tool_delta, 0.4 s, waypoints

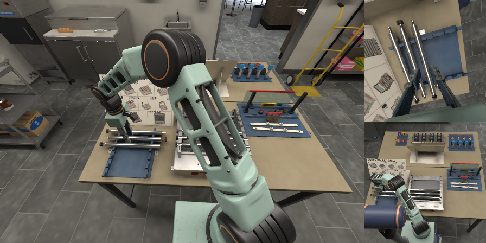R -267 599 413, 1 100 -1, -4 -1 -100, 31. Base. Head 3 50. Camera 715, 0 76 65, 100 0 0

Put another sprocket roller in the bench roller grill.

R497499582500499500500 B500500500
